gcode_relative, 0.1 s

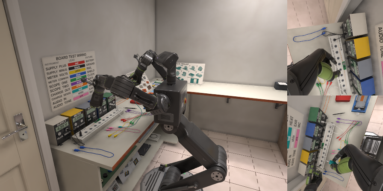R 318 93 341, 59 67 -46, 10 -62 -78, 1, tips 15 36 125, 16 58 126, 7 45 64, -10 43 57, -22 42 51. L 480 243 235, 52 -67 -53, 1 -62 78, 12, tips 15 -28 124, 15 -66 125, 6 -43 74, -10 -40 66, -22 -39 60. Base. Camera -271 1160 665, 37 -87 -32, -92 -39 -2

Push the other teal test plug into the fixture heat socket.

T1 G91 G1 X8.6 Y1.1 Z16.1 A1.3 B-0.2 C-0.8 S0.0
